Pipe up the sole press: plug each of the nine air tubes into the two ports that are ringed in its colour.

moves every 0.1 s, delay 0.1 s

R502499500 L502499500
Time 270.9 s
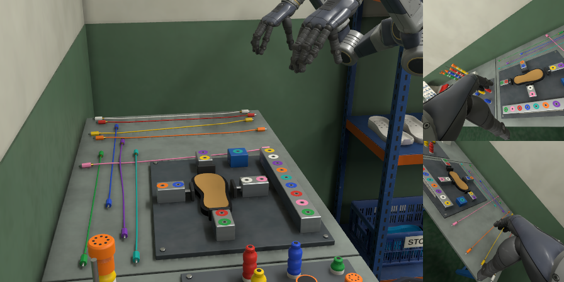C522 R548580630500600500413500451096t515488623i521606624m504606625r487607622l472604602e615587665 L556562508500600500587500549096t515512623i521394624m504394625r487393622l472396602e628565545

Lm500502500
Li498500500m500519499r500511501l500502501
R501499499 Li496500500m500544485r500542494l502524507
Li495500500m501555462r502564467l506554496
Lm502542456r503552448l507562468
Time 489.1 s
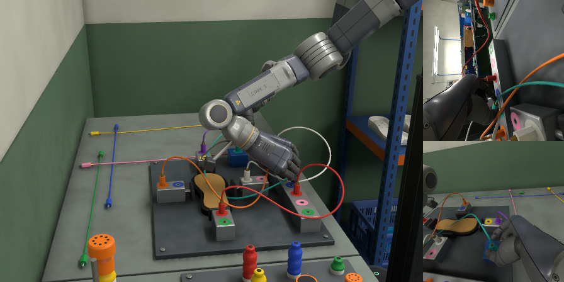C522 R517629561501574432400504502011t515529624i515566625m507544574r491540566l479539559e598588652 L545633514550572548430500572008t515471625i515439625m506456574r490460566l479461560e564568545

L504500502t501500499i499493501e498496506
L506500504498493499500t501500499i499493501e496494503
L508501506497488498500i499494501e492491501
L507504505497491498500t500501500e493493499
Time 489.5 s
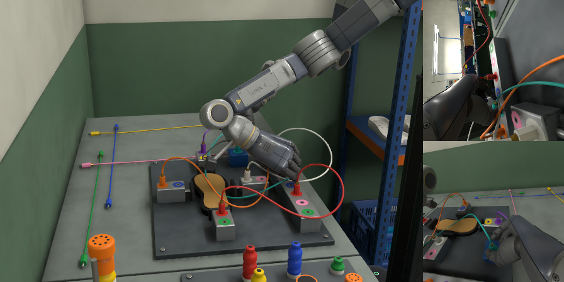C522 R517629561501574432400504502011t515529624i515566625m507544574r491540566l479539559e598589652 L546633515547572551426501567010t516470624i515435625m506456574r490460566l479461560e562565547

L504506503
L504506502500499500500t501502501i500502500
hold
Li501503499
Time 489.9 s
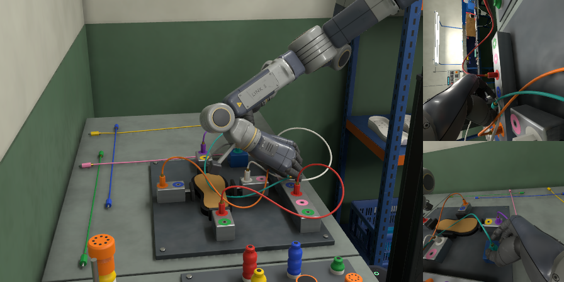C522 R517628560501574432400504502011t515529624i515566625m507544574r491540566l479539559e598588651 L547634516545572553422503562011t513470623i514432626m506456574r490460566l479461560e561564546

Lt502500501i501506499
Lt502495499i501510497m500500498r500500498l500499498
Lt503490498i502514496m500500497r500500497l501500497
L507505505t503489497i503515495m500500497
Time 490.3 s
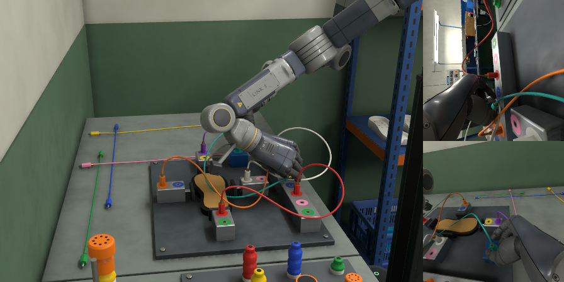C522 R517629560501574432400504502011t515529624i515566625m507544574r491540566l479539559e598589651 L547634515544572553422502562010t513470623i515434626m506456574r490460566l479461559e561564546

L508504507t501505502i500499501m500500502r500500502l500500502
L507504506t500508502i499496501m500500502r500500502l500500502
L507505505t499509503m500500502
Lt499510503i499495501m500500501r500500501l500500501
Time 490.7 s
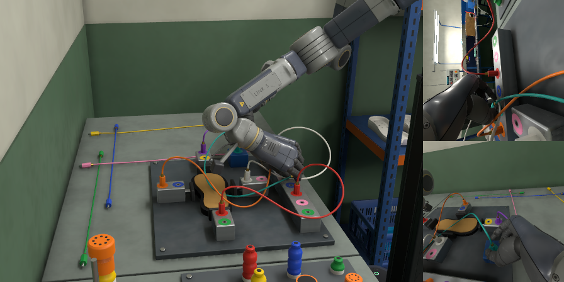C522 R517629560501574432400504502011t515529624i515566625m507544574r491540566l479539559e598588652 L548634517544573552422503562003t516466623i516438625m506456573r490460565l479461559e562565548

Lt499510503
Lt499511503
Lt499511502
Lt499512502i500501500
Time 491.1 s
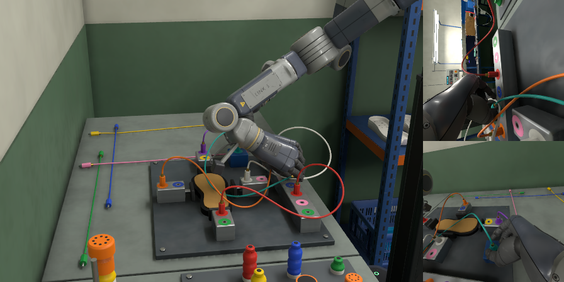C522 R517629560501574432400504502011t515529624i515566625m507544574r491540566l479539559e598589651 L548634516544573553422502562007t515467624i515434626m506456574r490460566l479461560e562565548

Lt499514502i500499500
L505503507t499516502
L505501507t499517502
L505501507t499518502
Lt497518502
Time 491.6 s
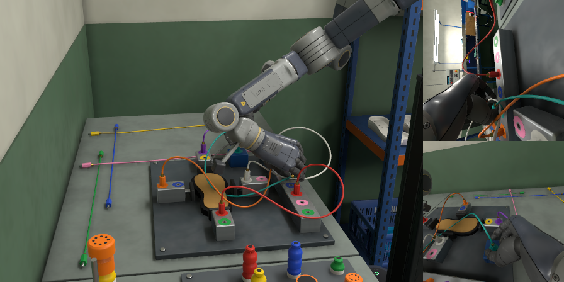C522 R517629560501574432400504502011t515529624i515566625m507544574r491540566l479539559e598589651 L549633516544573552422503562010t517469624i515433626m506456574r490460566l479461560e563565549

L504502509501504500500t496518502
L505502511503507501500t495519502e504498513
L507503513504509502500t493520502e504495518
L509503515504509502500e505496519
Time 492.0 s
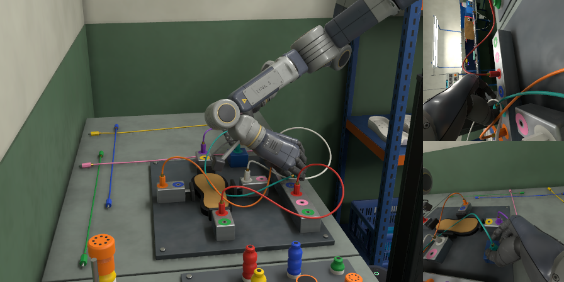C522 R517629560501574432400504502011t515529624i515566625m507544574r491540566l479539559e598589652 L549633516546573551425500567010t521470624i515433626m506456574r490460566l479461560e563565552

L509506515503507500500t489521502e505500512
L508509514t485522502
L508510514t483523502
Lt482524501
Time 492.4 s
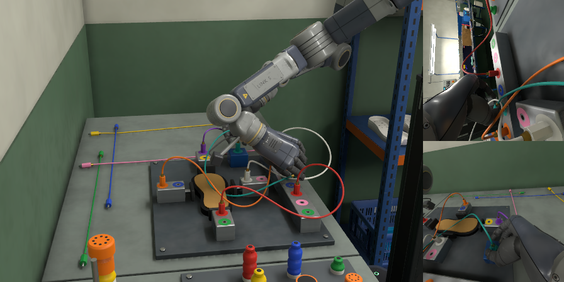C522 R517629560501574432400504502011t515529624i515566625m507544574r491540566l479539559e598588651 L549633517547573549430498571009t522469623i515433626m506456574r490460566l479461560e564563556

Lt481525501
Lt480527501
Lt479527501
Lt478528500
L509505512t478529500
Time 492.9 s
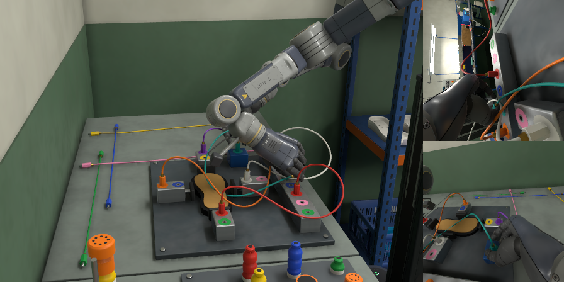C522 R517629560501574433400504502011t515529624i515566625m507544574r491540566l479539559e598589651 L549633516547574549430498571009t520469623i515433626m506456574r490460566l479461560e563563556

L508503510t477530499
L507499510t476530499
L507496511t475529498
Lt489513498
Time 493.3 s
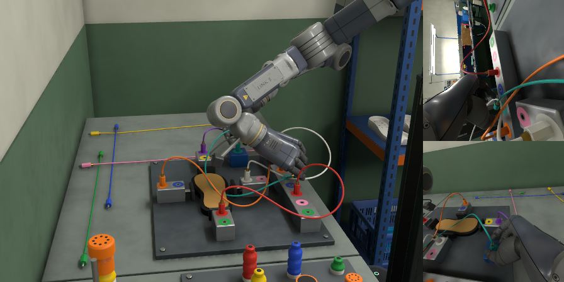C522 R517629560501574432400504502011t515529624i515566625m507544574r491540566l479539559e598589652 L550633518548572550430497572031t502491624i515433626m506456574r490460566l479461560e564563556

Lt500502500
L499499499t506495501
Lt510491502
Lt513489502
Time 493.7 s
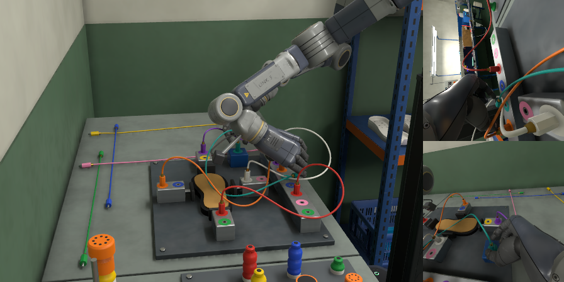C522 R517628561501574432400504502011t515529624i515566625m507544574r491540566l479539559e598588652 L550632519549572549431498572031t499491624i515433626m506456574r490460566l479461560e564563557

Lt513488501
L502500500t509488500
hold
hold
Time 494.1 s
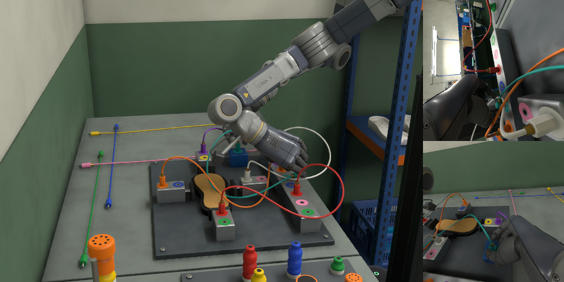C522 R517628561501574432400504502011t515529624i515566625m507544574r491540566l479539559e598588652 L550632519549572549431498572017t513477625i515433626m506456574r490460566l479461560e564563557

hold
hold
L499500499t501498500i500501500
L497501499
L498502499
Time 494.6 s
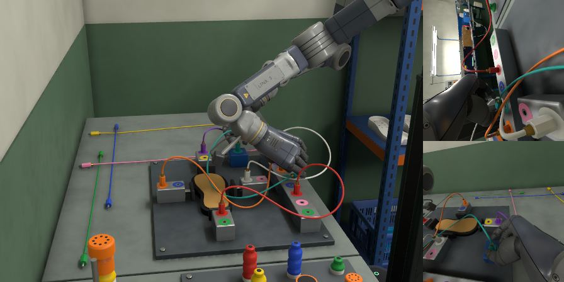C522 R517628560501574432400504502011t515529624i515566625m507544574r491540566l479539559e598588652 L550632518549572549431498572014t514474625i515433626m506456574r490460566l479461560e564563556

L500504500
hold
L502501500
Lt501499499
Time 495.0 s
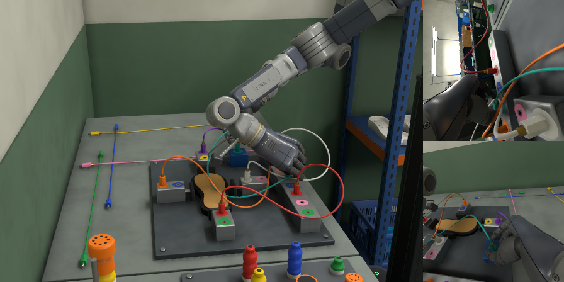C522 R517628560501574432400504502011t515529624i515566625m507544574r491540566l479539559e598588652 L549633518549572549431498572013t515473625i515434626m506456574r490460566l479461560e563563555

hold
L501500500
hold
Li500500499
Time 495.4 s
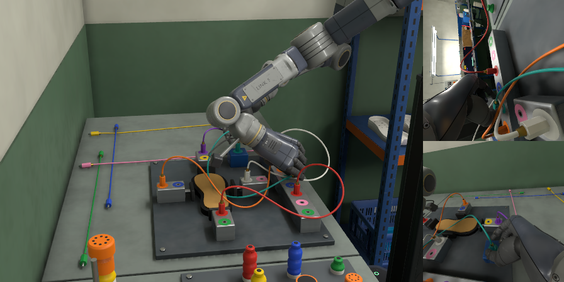C522 R517628561501574432400504502011t515529624i515566625m507544574r491540566l479539559e598588652 L549633518549572549431498572012t515472624i515434626m506456574r490460566l479461560e563563555

hold
hold
hold
hold
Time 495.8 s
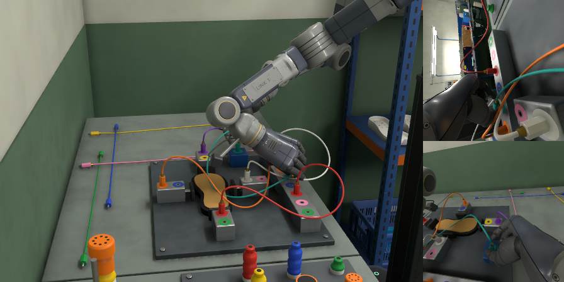C522 R517628561501574432400504502011t515529624i515566625m507544574r491540566l479539559e598588652 L549633518549572549431498572012t515472624i515434625m506456574r490460566l479461560e563563555

Lt501498501i500501501
Lt500497501i500503501
L501501500t500496500i500504500
Lt500494500i500506500
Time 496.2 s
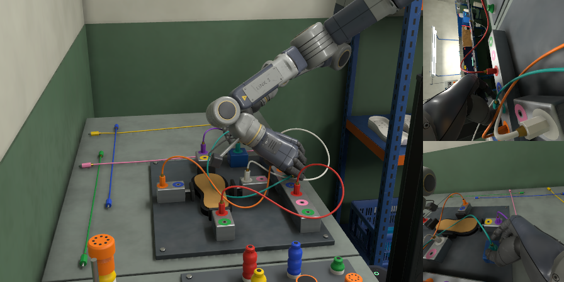C522 R517628561501574432400504502011t515529624i515566625m507544574r491540566l479539559e598588652 L549634518549572549431498572009t514470625i515436626m506456574r490460566l479461560e563563555

Lt501494500i501507500
hold
Lt501494499i501508499
Lt501499499i501509499
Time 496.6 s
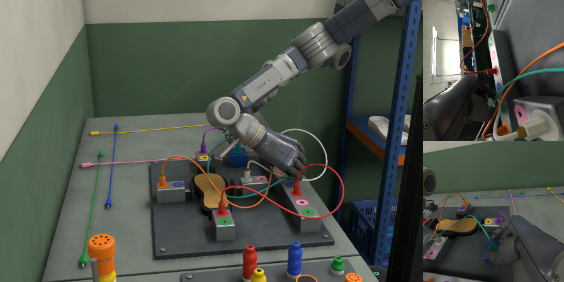C522 R517628560501574432400504502011t515529624i515566625m507544574r491540566l479539559e598588652 L549634518549572549431498572004t513466625i515439627m506456574r490460566l479461560e563563554

Lt502497499i501506499
Lt502491498i502511497m500500499r500500499l500500499
Lt503483495i503517493m500500497r500500497l501500497
Lt503480493i504521491
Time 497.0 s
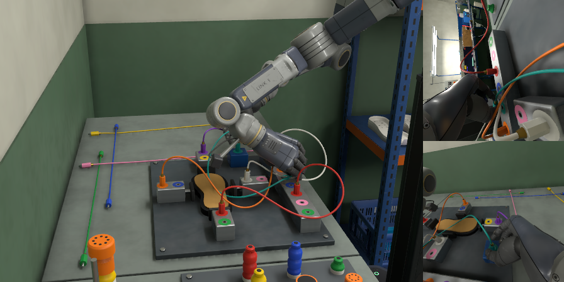C522 R517628560501574432400504502011t515529624i515566625m507544574r491540566l479539559e598588652 L550633518550572549431498572002t514465625i515441627m506456574r490460566l479461559e563563554

Li504521492m500500497r500500497
Lm500500497r500500497l501500497
L500500500m500500497
L500499500m500500497r499500497
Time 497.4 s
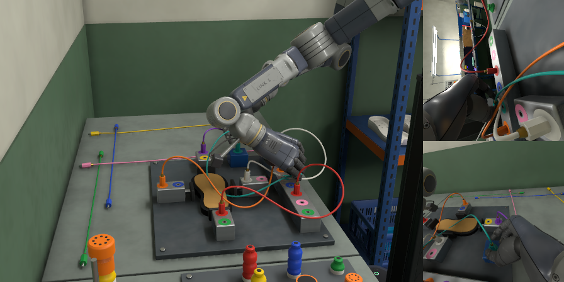C522 R517628561501574432400504502011t515529624i515566625m507544574r491540566l479539559e598588652 L550633518550571549431498572000t513463624i518441627m506456570r491460562l480461556e563563554

L499497500m500500497r499500497l500500498
hold
L500499500m500500497r500499497l500499498
Lt503488496i499515494m500500497
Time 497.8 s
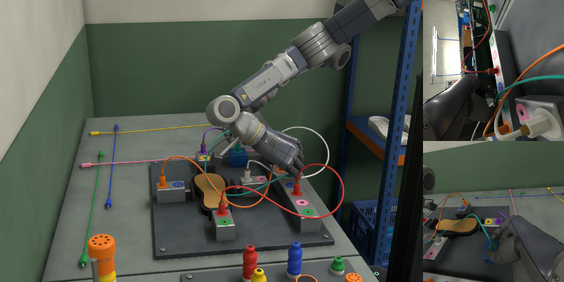C522 R517629560501574432400504502011t515529624i515566625m507544574r491540566l479539559e598588652 L549633518549572549431498572000t512463624i519441627m506456567r490460559l479461553e563563555

Lt503492498i498511496l500499499
Li499511496m500499498r500499499l500499499
Lm500499499r500498499
Lm500499500l500499500
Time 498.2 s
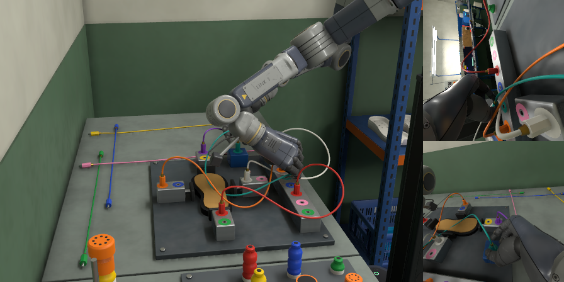C522 R517628561501574432400504502011t515529624i515566625m507544574r491540566l479539559e598589652 L549633518549572549431498572002t513465625i516442626m506456563r490459557l479459552e563563555

L502499501
hold
L501499501
hold
hold
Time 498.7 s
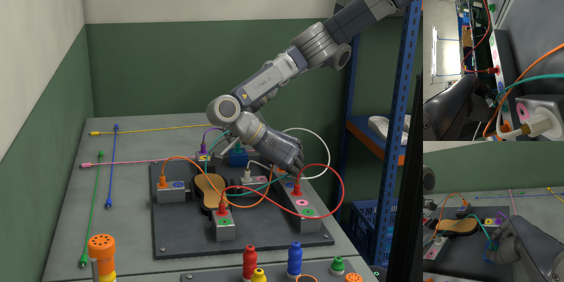C522 R517628560501574432400504502011t515529624i515566625m507544574r491540566l479539559e598588652 L549633519549572549431498572002t513466625i516442626m506455564r490458557l478459552e564563555

L501496501497502506500
L501493502493504513500t502488497i502512496
L502493503492505515500m500500499l500500499
L502494502492505514500e523502527
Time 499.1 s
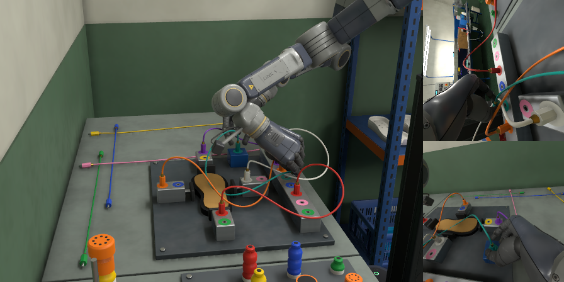C522 R517629560501574432400504502011t515529624i515566625m507544574r491540566l479539559e598588652 L549631519540582541435494576002t513465625i516442626m506455563r490458557l478459552e571565565

L501495502491504514500r499499499
L501495502491504514500
L501496501492505514500
L501496501492505514500
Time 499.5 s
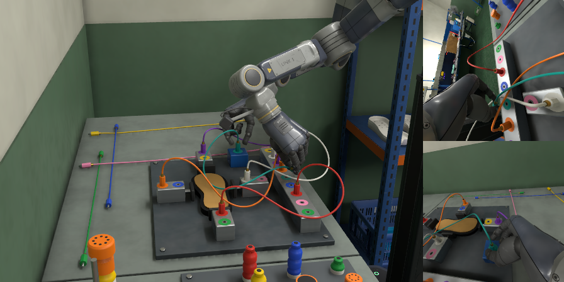C522 R517629561501574432400504502011t515529624i515566625m507544574r491540566l479539559e598588652 L549630519526592529441491580002t513465625i516442626m506455563r490457556l478459551e579566573

L502496502492504514500
L503496502492504514500
L502497502492505514500
L501498501492504513500
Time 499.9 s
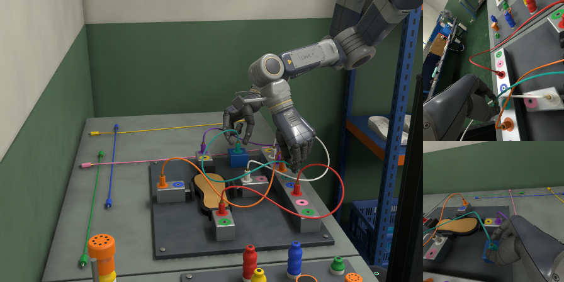C522 R517628561501574432400504502011t515529624i515566625m507544574r491540566l479539559e598588652 L548628519504599514450490586002t513465625i516442626m506455563r490457556l478459551e598571580

L501498500495502509500
hold
L501500500
hold
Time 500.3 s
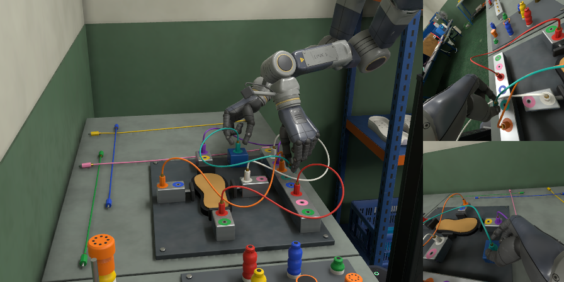C522 R517628561501574432400504502011t515529624i515566625m507544574r491540566l479539559e598588652 L548628519496600509453490588002t513465625i516442626m506455563r490457556l478459551e604572580

hold
R501499501 L501499500
R500499502 L499499502500501500500 B499501501
R499499504500501500500 L497499504 B498502503
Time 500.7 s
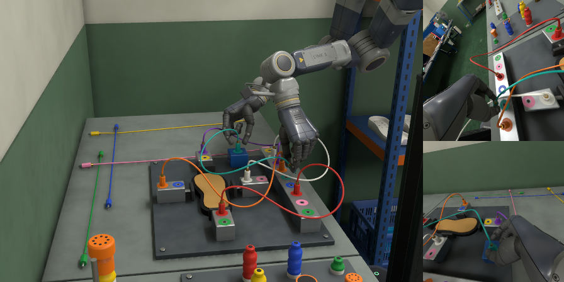C522 R517628561501574432400504502011t515529624i515566625m507544574r491540566l479539559e598588652 L548628520497600509453490588002t513465625i516442626m506455563r490457556l478459551e604572580

R497500506 L496500505500501500500 B497503505
R496500508500501500500 L494500506 B495503506
R494499510500501500500 L492500508501502500500 B494504507
R493499512500502500500 L490499511 B493505509
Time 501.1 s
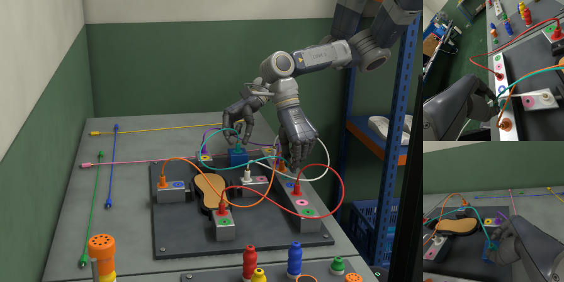C522 R517629561502574432400504502011t515529624i515566625m507544574r491540566l479539559e598588651 L547628520497600509453491588002t513465625i516442626m506455563r490457556l478459551e605571579

R492499514500502500500 L489500513500502500500 B493506511
R491500516500502500500 L487500513500502500500e493494504 B492507512
R490500517500503500500 L486500514500503501500e492493504 B491508513
R489499519500503501500 L484499516500503501500 B489508514
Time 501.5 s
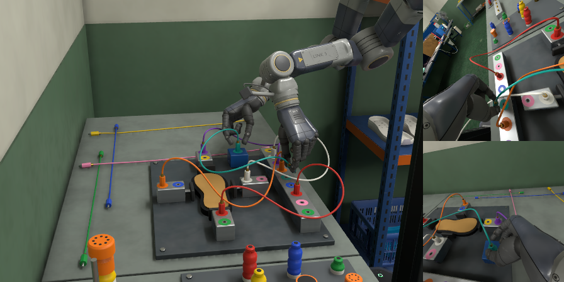C522 R517629561502573432400504502011t515529624i515566625m507544574r491540566l479539559e599588650 L547628520497599510453490588002t513465625i516442626m506455563r490457556l478459551e605569577

R489499520500503501500 L484499517500503500500 B489508515
R488499521501503500500 L483499518500503500500 B488509516
R487499522501503500500e493495512 L482500519500503500500 B488509516
R486500523500504500500e494495513 L481500519500504501500 B487510517
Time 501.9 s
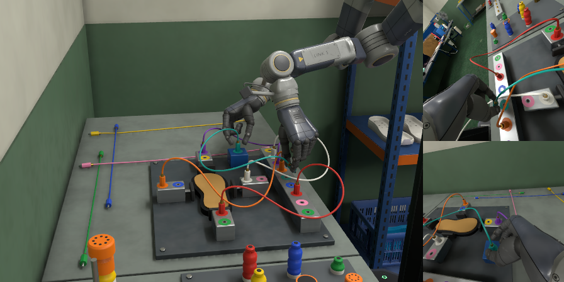C522 R517628560501574432400504502011t515529624i515566625m507544574r491540566l479539559e601587648 L547628520497600509453491588002t513465625i516442626m506455563r490457556l478459551e607567573

R486500523500504500500 L481499519500504501500 B487510517
R486499524500503500500 L481500520501503500500 B487510518
R486499524500503500500 L480500520501503500500 B487510518
R486500524500504500500 L480499520500504501500 B487510518
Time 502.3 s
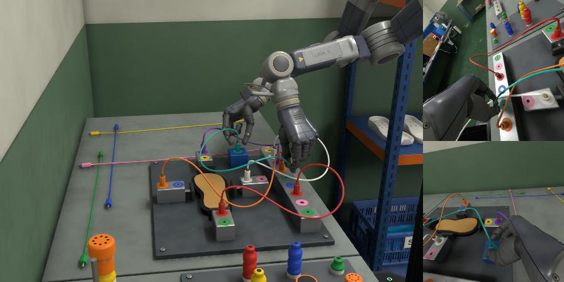C522 R517628560502573432400504502011t515529624i515566625m507544574r491540566l479539559e601584647 L548628519497599510453490587002t513465625i516442626m506455563r490457556l478459551e609564568

R486499523500504500500 L480499520500504501500 B487510517
R487499523500503500500 L481500520500503500500 B488510517
R487499523500503500500 L482500519500503500500 B488510517
R487499521500503500500e493492511 L483499518501504501500e486489498 B488509516
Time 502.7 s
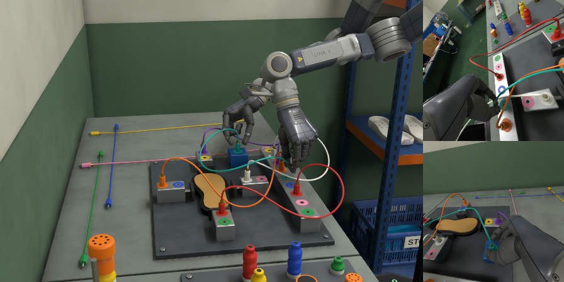C522 R517629560502573432400504502011t515529624i515566625m507544574r491540566l479539559e602582646 L547628519497600509453491588002t513465625i516442626m506455563r490457556l478459551e611561561

R488499520500503500500e493492511 L483499517501503501500 B489508515
R489500520500503500500e494493509 L484499516500503500500 B490508515
R489500519500503501500e495494508 L485499515500503500500 B490508514
R490499516501503501500e495494507 L487500513500502501500 B490507512
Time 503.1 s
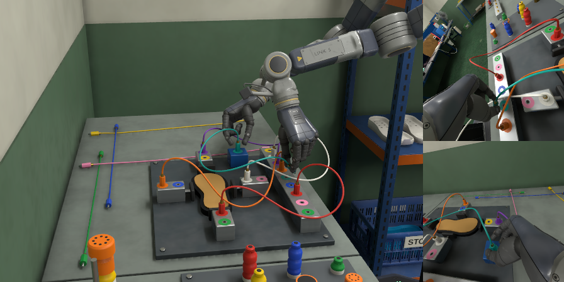C522 R517629560502573432400504502011t515529624i515566625m507544574r491540566l479539559e602579645 L547628519497600509453491588002t513465625i516442626m506455563r490457556l478459551e611557555

R492499514501502500500e495495506 L489499512500502501500 B492506511
R493499513500502500500e495495505 L491499511500502500500 B493506510
R494499511 L491499509500502500500 B494505508
R495499508500501500500 L492500507 B495504507
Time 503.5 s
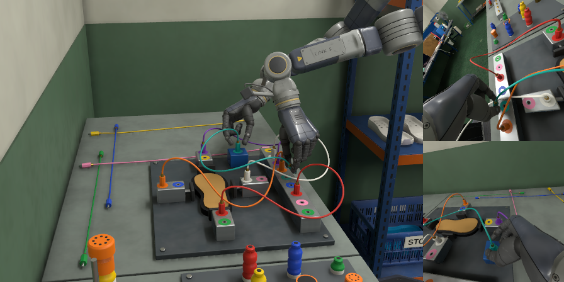C522 R517629560501573432400504502011t515529624i515566625m507544574r491540566l479539559e602577644 L548628519497600509453491588002t513465625i516442626m506455563r490457556l478459551e612554548

R497499507500501500500 L495500505501501500500 B496503506
R498499505500501500500 L497499504 B497502504
hold
R501499500 L501499501
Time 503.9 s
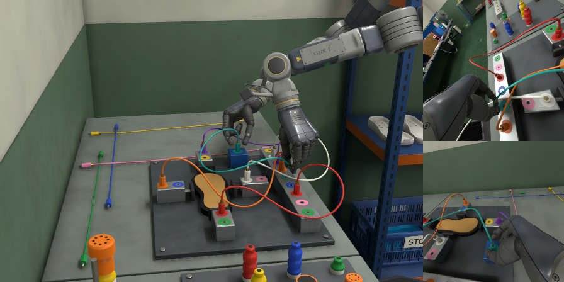C522 R517628560502573432400504502011t515529624i515566625m507544574r491540566l479539559e602575644 L548628519497599510452490587002t513465625i516442626m506455563r490457556l478459551e612552544

hold
hold
R501499499
hold
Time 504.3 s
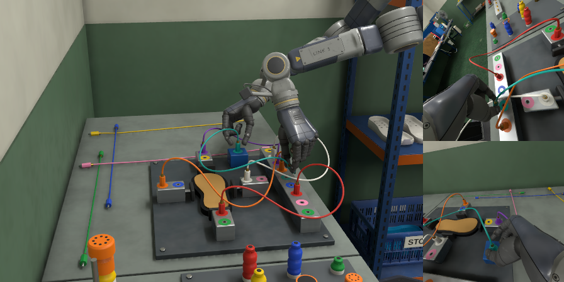C522 R517629560502573432400504502011t515529624i515566625m507544574r491540566l479539559e602575644 L547628519497599510452490587002t513465625i516442626m506455563r490457556l478459551e612552544

hold
hold
L502499500497502506500
L503498501494503512500
L503497502493504514500t502487496i502513496
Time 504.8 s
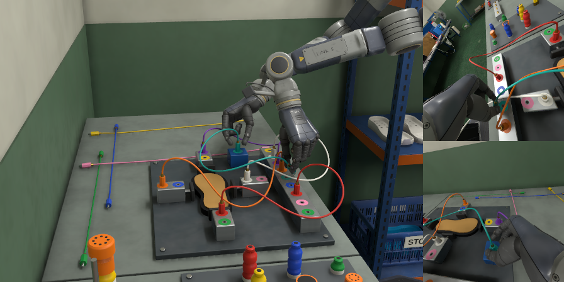C522 R516629560502573432400504502011t515529624i515566625m507544574r491540566l479539559e602575644 L547628519491599507455490589002t513465625i516442626m506455563r490457556l478459551e614553546

L503497502493504514500t502488496i502512496
L503499501493504515500
L502500500493504515500
L502500500492504514500
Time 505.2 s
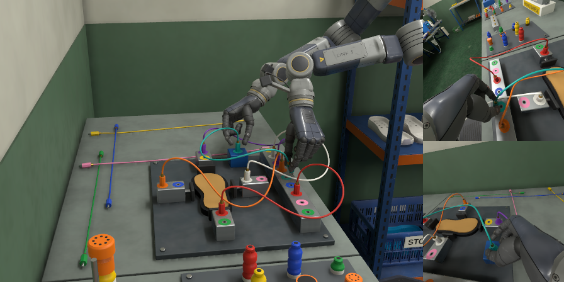C522 R517629560502573432400504502011t515529624i515566625m507544574r491540566l479539559e602575644 L547627520470595497462491592002t513465625i516442626m506455563r490457556l478459551e628561554

L502499501492504514500e526516502
L502500501493504514500
L503501501493504514500
L502501501493505514500
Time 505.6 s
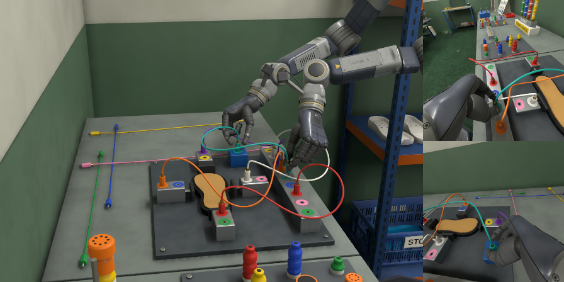C522 R517629560502573432400504502011t515529624i515566625m507544574r491540566l479539559e602575644 L547627520451586489470495595002t513465625i516442626m506455563r490457556l478459551e640569556

L502501500494504513500
L502501500496503508500
L501500500499501503500
hold
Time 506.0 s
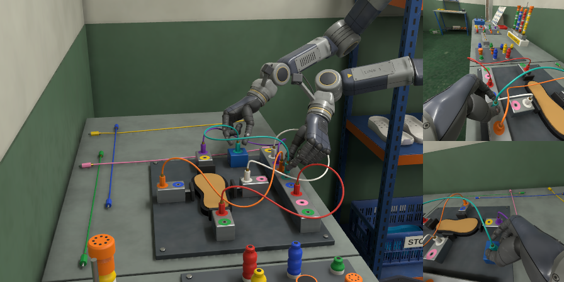C522 R517629560502573432400504502011t515529624i515566625m507544574r491540566l479539559e602575644 L546627520438577486475498597002t513465625i516442626m506455563r490457556l478459551e649576552

hold
hold
hold
L502500498
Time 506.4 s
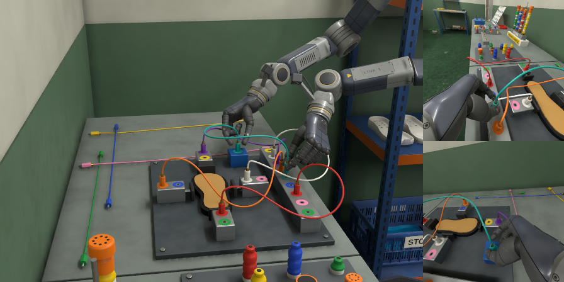C522 R517629560502573432400504502011t515529624i515566625m507544574r491540566l479539559e602575644 L546627520437577486475498597002t513465625i516442626m506455563r490457556l478459551e649576552

L502500497
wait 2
L502499500
hold
L501500500499500499500
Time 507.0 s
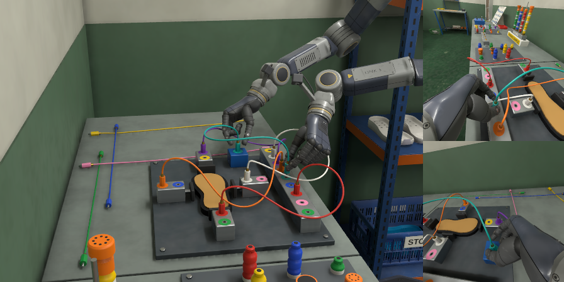C522 R517629560502573432400504502011t515529624i515566625m507544574r491540566l479539559e602575644 L546627520438577486475498597002t513465625i516442626m506455563r490457556l478459551e649576552

L500500500497500498500
L500500500
L501501500499500499500
hold
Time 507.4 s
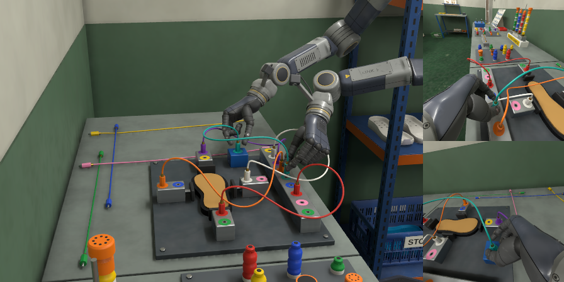C522 R517629560502573432400504502011t515529624i515566625m507544574r491540566l479539559e602575644 L546628520439578484475501597002t513465625i516442626m506455563r490457556l478459551e648576552

L502501499
L502502499
L502503499
L501502499
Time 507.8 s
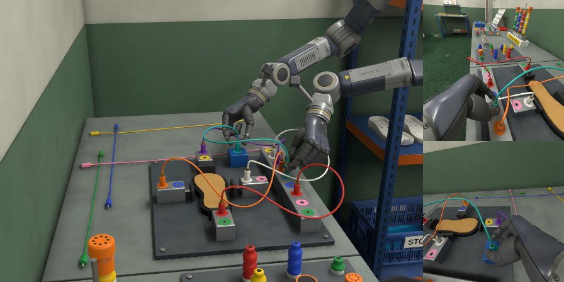C522 R517629560502573432400504502011t515529624i515566625m507544574r491540566l479539559e602575644 L546629520439578484475501597002t514465625i516442626m506455563r490457556l478459551e647576551

Lt502487497i502513496
Lt502485496i502515495
Lt502483495i503517494
Lt502482494i503519493
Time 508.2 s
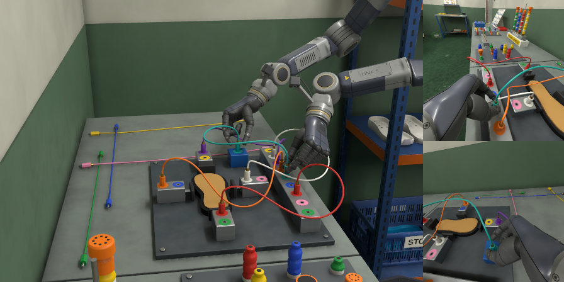C522 R517629560502573432400504502011t515529624i515566625m507544574r491540566l479539559e602575644 L546629520439578483475501597002t515465625i516442626m506455563r490457556l478459551e647576551

Lt502480493i504521492
Lt502478492i504523491
hold
Li501522490
